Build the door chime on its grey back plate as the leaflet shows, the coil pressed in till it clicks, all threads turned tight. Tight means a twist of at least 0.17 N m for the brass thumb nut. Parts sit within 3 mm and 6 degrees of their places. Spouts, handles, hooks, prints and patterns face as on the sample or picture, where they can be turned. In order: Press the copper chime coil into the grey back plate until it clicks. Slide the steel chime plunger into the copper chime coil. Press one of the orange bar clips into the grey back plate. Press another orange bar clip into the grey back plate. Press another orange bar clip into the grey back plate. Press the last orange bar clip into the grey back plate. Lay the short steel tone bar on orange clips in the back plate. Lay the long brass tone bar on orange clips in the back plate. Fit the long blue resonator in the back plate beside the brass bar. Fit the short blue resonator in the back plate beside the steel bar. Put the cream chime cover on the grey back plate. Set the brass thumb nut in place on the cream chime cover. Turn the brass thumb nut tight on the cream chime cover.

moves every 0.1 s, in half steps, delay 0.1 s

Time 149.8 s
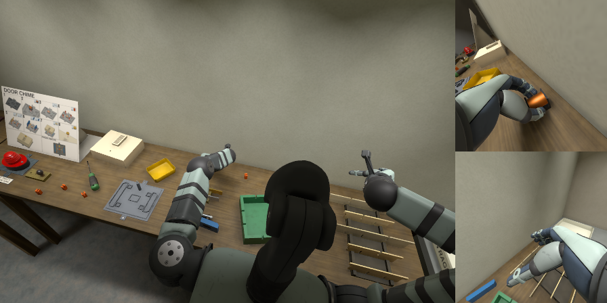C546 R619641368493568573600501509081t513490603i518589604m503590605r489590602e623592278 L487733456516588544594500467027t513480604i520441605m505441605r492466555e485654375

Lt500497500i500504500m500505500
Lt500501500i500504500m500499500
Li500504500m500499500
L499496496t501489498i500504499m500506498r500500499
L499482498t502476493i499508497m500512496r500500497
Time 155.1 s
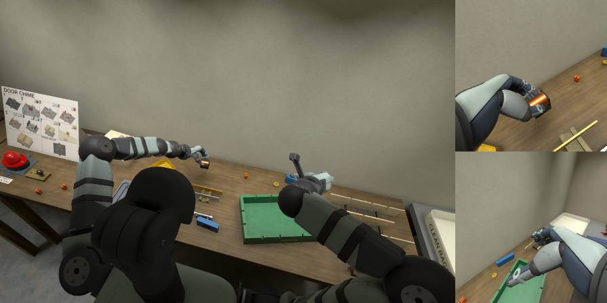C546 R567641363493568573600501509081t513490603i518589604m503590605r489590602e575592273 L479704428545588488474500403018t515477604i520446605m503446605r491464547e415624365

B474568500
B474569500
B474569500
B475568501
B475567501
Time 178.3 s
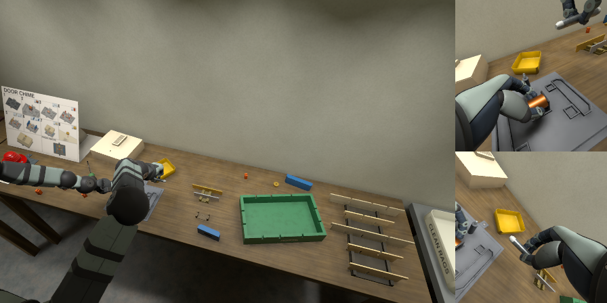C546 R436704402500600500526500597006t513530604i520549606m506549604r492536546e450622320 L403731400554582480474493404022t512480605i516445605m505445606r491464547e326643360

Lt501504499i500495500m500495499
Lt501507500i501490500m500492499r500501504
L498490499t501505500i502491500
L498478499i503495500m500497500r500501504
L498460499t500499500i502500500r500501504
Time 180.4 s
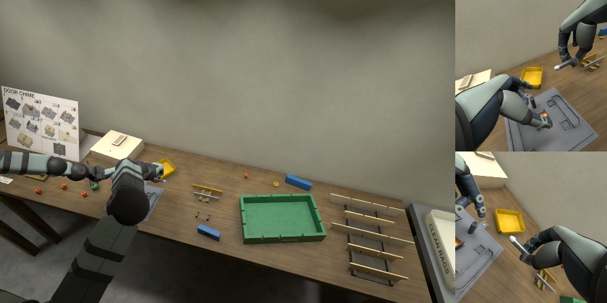C546 R436704402500600500526500597006t513530604i520549606m506549604r492536546e450622320 L403711400554582480474493404056t512507604i515412604m505463570r492466555e322628357

Lm501501494
Lm500500496
L495498497501502502500t500494501i499502500m500499497
L471498501503502510500t500490501i499505501
L443496505508500521500t500487501i500508501
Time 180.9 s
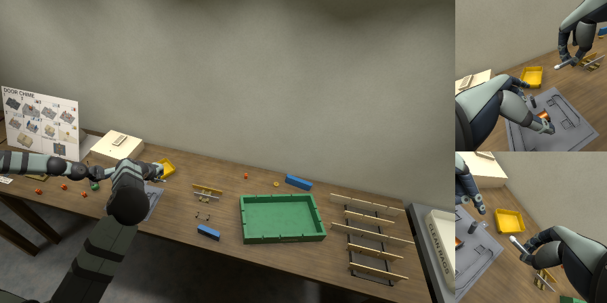C546 R437704402500600500526500597006t513530604i520549606m506549604r492536546e450622320 L401711400551584480473493404054t512505604i512413604m505463563r492466555e321627356

L421496507510502528500t500488500i500510501
L407496508511502534500t500488500i500511501
L403498509514502536500t500489500i500511500
L405498509514502538500i500511500
L405498509512502538500t500493500i500511500
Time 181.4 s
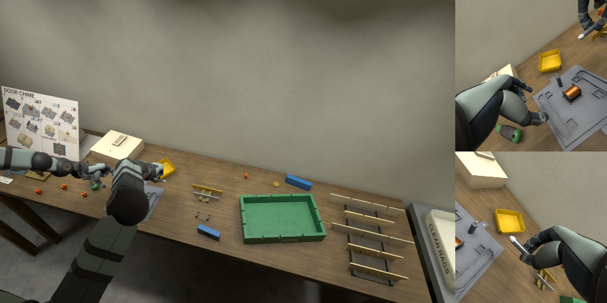C546 R436704402500600500526500597006t513530604i520549606m506549604r492536546e450622320 L379711403527596488474496404031t512489604i512427605m505463563r492466555e318618353

L403498509512502538500t500497500i500505500
L404498511512502536500i500505500
Ri499491497m499494498 L405498509514502536500t500498500i500505500
L405500509514502536500i500504500
L403500509512502538500t501484497i502517497m500500498r500500499
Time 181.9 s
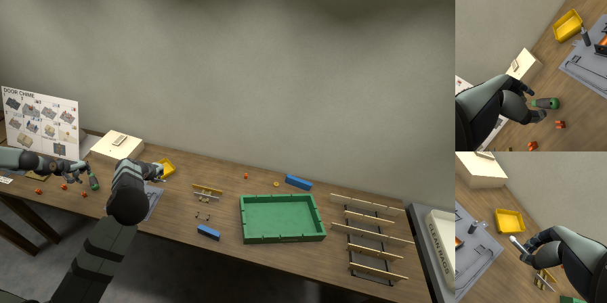C546 R436704402500600500526500597006t513530604i521549606m506550605r492536546e450622320 L352710407494600500473498404022t512484604i513437605m505463563r492466555e317610348

L403500509512502538500t500499500i500501500m500500499r500501500
L408502510514502536500t501490498i501510498r500500499e502502501
L413514507513502532500t500506501i499493501m500500501r500500501
L423528506510500528500
L445542504508500521500
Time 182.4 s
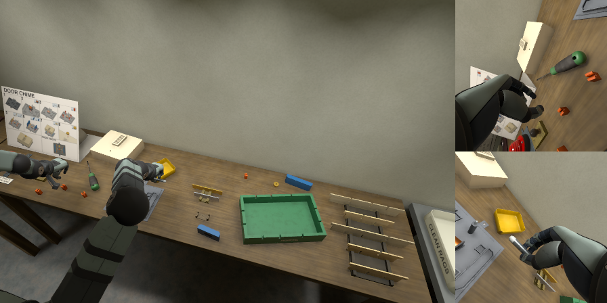C546 R436704402500600500526500597006t513530604i521549606m505550605r492536546e450622320 L327712410463592510472500404011t513478604i513444605m505463562r492466555e317609347

L469552502506500513500
L485550500
L495540497501500502500
L499522496
hold
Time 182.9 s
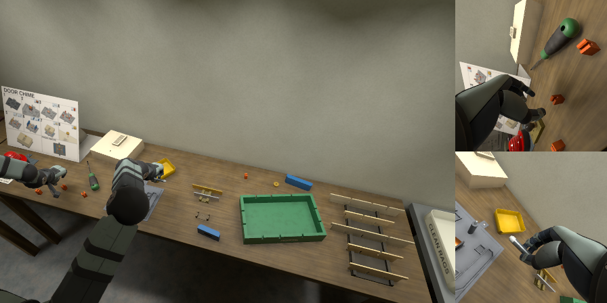C546 R436704402500600500526500597006t513530604i521549606m505550605r492536546e450622320 L320724411455588513472500404018t513482604i513439605m505463562r492466556e320618353

hold
L501498498
hold
hold
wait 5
R481516484 L497516497t500498500i500501500
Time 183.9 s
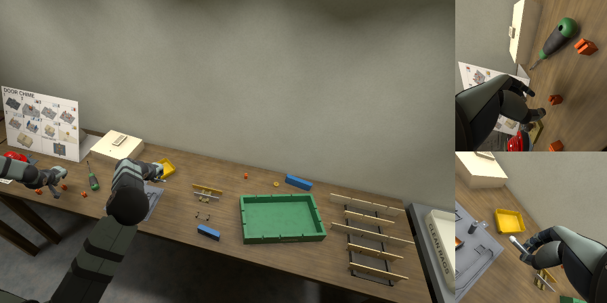C546 R436704402500600500526500597006t513530604i521549606m505550605r492536546e450622320 L320725411455588513472500404018t513482604i513439605m505463562r492466556e320619353

R464532472 L495534495t501493499i501507499m500500499r500500499
R457532470 L495538495t500498500i500502500m500501500
R462518473500498500500 L497532497t500493499i500507499m500500498r500500498
R467510476 L499528496t499500501i499500501m500500501r500500501
R473510478 L501524496t500498501i500503501r500500501
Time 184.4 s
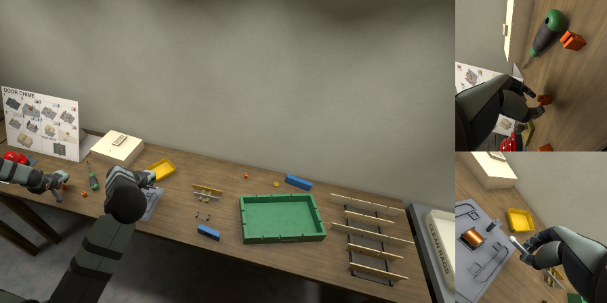C546 R427710396501600500525500597006t513530604i521549606m505550605r492536546e448622322 L319733410455588513472500404009t513476604i513445605m505464561r492466554e321626356

R483524484 L501512496t500498501i500503501
R491542490 Lt500496500i500506500
R497552495501500502500 L499500498t500494500i501507500
R497554497 Lt500494500i501507500
R501548498t504515494i497490496m499493497 Lt500496499i501505499
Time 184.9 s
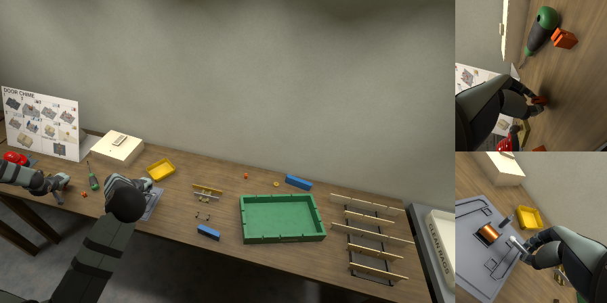C546 R424720394500600500525500597006t513530604i521549606m505550605r492536546e446627324 L319735410455588513472500404005t513474605i513449606m505463563r492466556e322628357

R501538498 Lt501490496i501511495m500500498r500500498
R499522498 Lt502484494i503516493m500500497
L499496498t502482493i503516493r500500497
L499480498t502481494i503516494m500500497
L501462498t502482494m500500497r500500498
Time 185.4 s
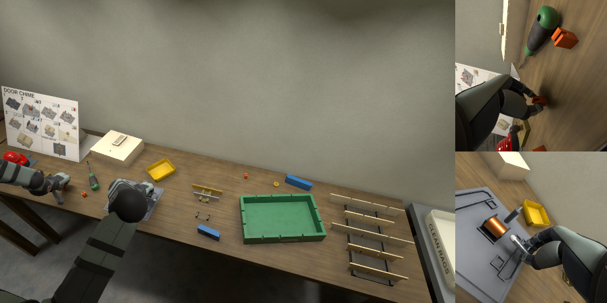C546 R424727394500600500525500597006t514530604i520549606m504549605r492536546e446632326 L319735410455588513472500404003t512473604i514451605m505463560r492466553e321628357

L501444498i502517493r500500498
Rt502515494m500495497 L501432498t503483494m500500497r500500498
L506416500501504502500
L513410501501512502500m500500497r500500498e481438466
L527432501500524500500
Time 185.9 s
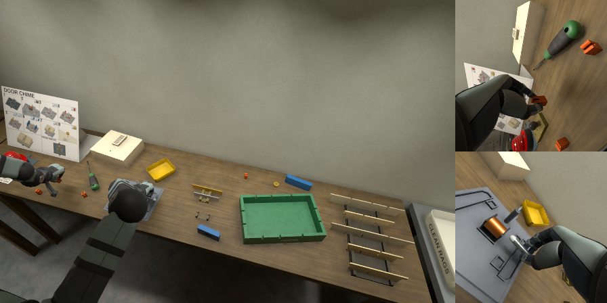C546 R424727394500600500525500597006t514530604i520549606m505549604r492536546e446632326 L320718410455588514470500405003t513473604i514450606m505463556r492466551e320615351

L540460502502532499500
L544482503502536499500t503483494m500499498r500499498
L545494505500538500500
L545498505500538500500
L546498502502538499500
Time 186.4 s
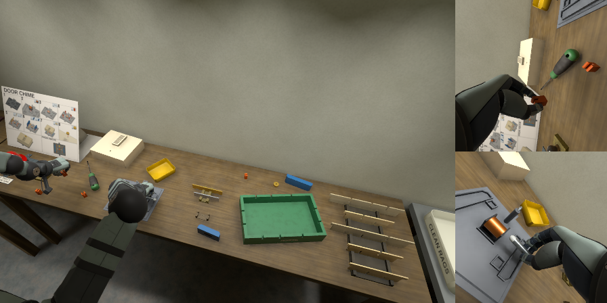C546 R424727394500600500525500597006t514530604i520549606m505549604r492536546e446632326 L331710412462588527442500418004t513473604i514450606m505462553r492465548e315608347

L546498500502540499500r500499499
Rt501515495 L544496503501540498500
L543494505501538498500
R501498498 L542496503500538500500
L544494503500538500500
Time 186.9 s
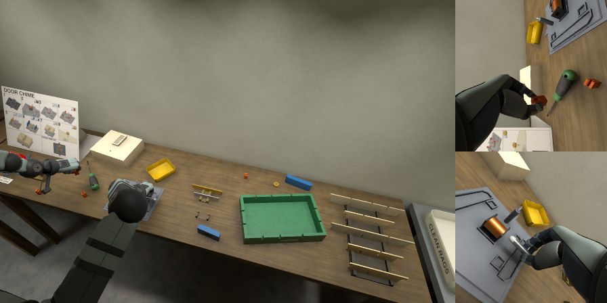C546 R424727394500600500525500597006t513530604i520548606m505549605r492536546e446632326 L343710414475588540417502444004t513473604i514450606m505462553r492464547e313610348

L546492502500538500500
L546490502502538499500
L544490503501538498500
L543490505499538498500e498524515
L543490505500538500500
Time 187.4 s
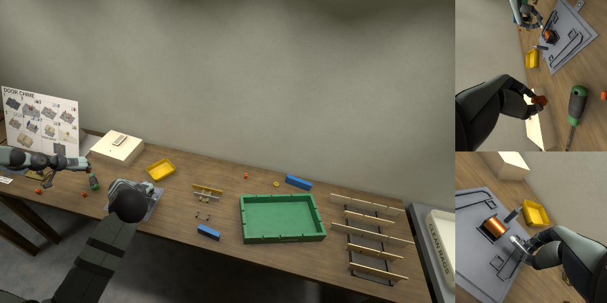C546 R424727394500600500525500597006t513530604i520548606m505549605r492536546e446632326 L356708416491588546403502476004t513473604i514450606m505462553r492464547e314613350

L545488505500538500500
L547488504501538498500
L545488505501538498500
L542488503500538500500
L536488503500532500500
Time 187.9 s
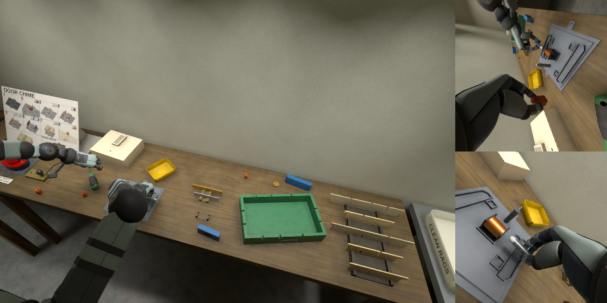C546 R424727394500600500525500597006t513530604i520548606m505549605r492536546e446632326 L369705418509588546401503515004t513473604i514450606m505462553r492464547e316620354

L529490500501526498500
L516494500501514498500
L505498497500504500500
L501498496
Lt504483494
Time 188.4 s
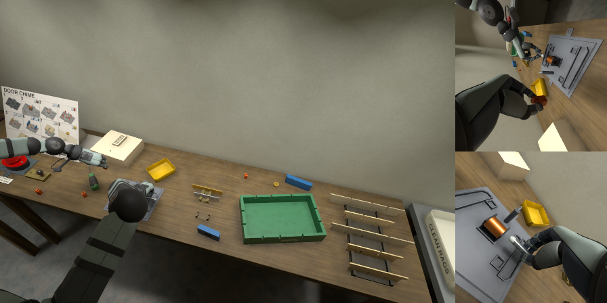C546 R424727394500600500525500597006t513530604i520548606m505549605r492536546e446632326 L374704419516588545404503527004t513473604i514450606m505462553r492464547e318624355

hold
hold
L501498498
R501498498
L501498498
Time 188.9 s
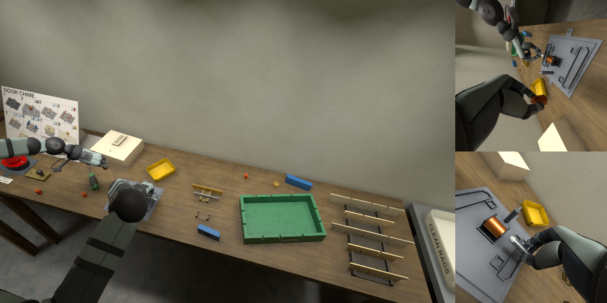C546 R424727394500600500525500597006t513530604i520548606m505549605r492536546e446632326 L374704419515588545404503527004t515473605i514450606m505462553r492464547e318623355

hold
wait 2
Lt500483494
hold
hold
R500514500500502500500
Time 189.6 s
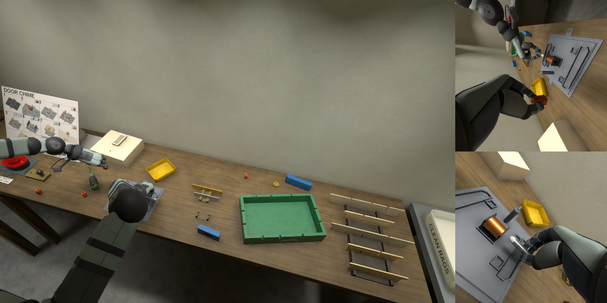C546 R424727394500600500525500597006t513530604i520548606m505549605r492536546e446632326 L374704419515588545404503527004t515473604i514450606m505462553r492464547e318624355

R499526504501504502500
R495526505501504502500
R489516505
R482508503502502501500
R478500502
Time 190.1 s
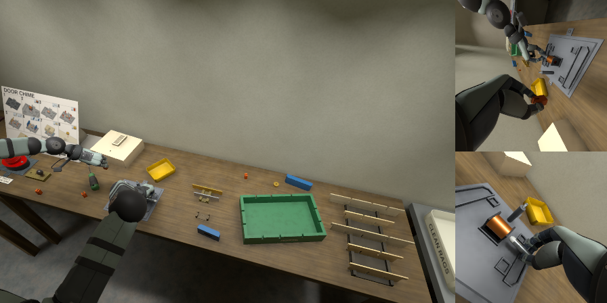C546 R423732396499600500527500596006t513530604i520548606m505549605r492536546e444636328 L374704419515588545404503527004t515473604i514450606m505462553r492464547e318624355

R476498502500500500500
R476498502
R474498503
R478498502
R485498500
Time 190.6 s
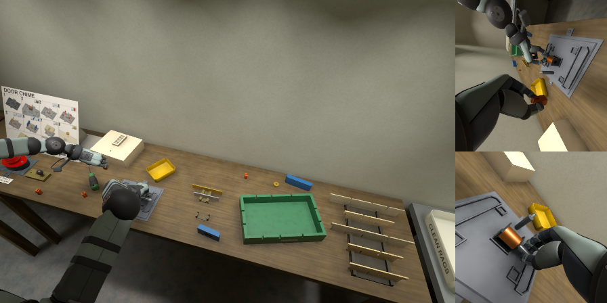C546 R416732398499600501527500596006t513530604i520548606m505549605r492536546e439638330 L374704419515588545404503527004t515473604i514450606m505462553r492464547e318624355

hold
hold
hold
hold
Rt501508497i499495498m500497499
Rt500499500i500499500m500499500
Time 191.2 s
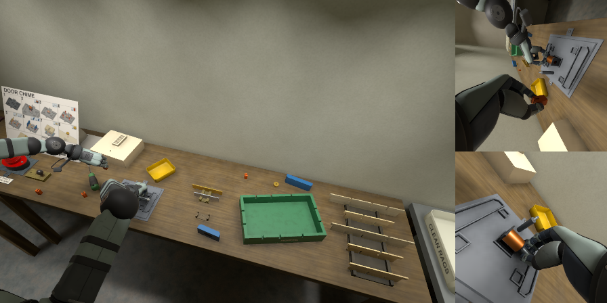C546 R415732398499600501527500596006t513530604i520549606m505549605r492536546e438638330 L374704419515588545404503527004t515473604i514450606m505462553r492464547e318624355

R501498498i500501500m500501500
hold
Rt500499500i500501500m500501500
Ri500501500m500501500
Rt500495500i500505500m500505500 Lt500483494
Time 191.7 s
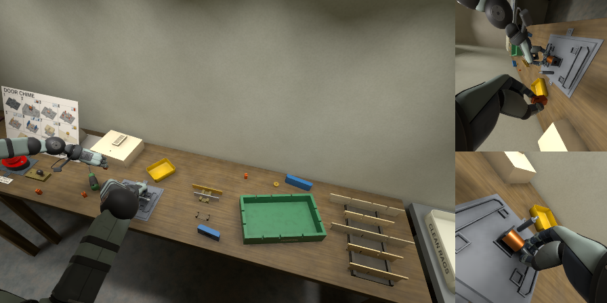C546 R415732398499600501527500596011t513528604i521551606m505551605r492536546e438638330 L374704419515588545404503527004t515473604i514450606m505462553r492464547e318624355

Ri499506499m500505500r500499504
Ri499504499
Rr500499504
R513498494m501500500r500499505e512508499
R534498489r500499505
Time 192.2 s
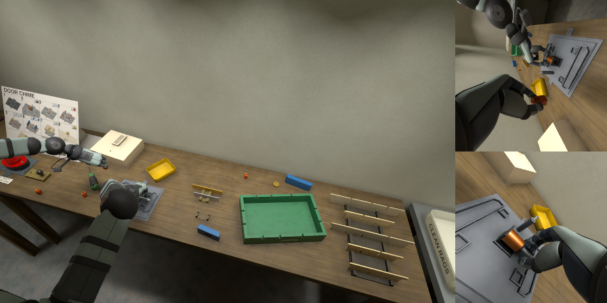C546 R415732398499600501527500596020t513523604i520556605m505556605r492535551e438638330 L374704419515588545404503527004t514473604i514450606m505462553r492464547e318624355

R554498484
R562498483
R556498477r500500501
R539496469
R515496469
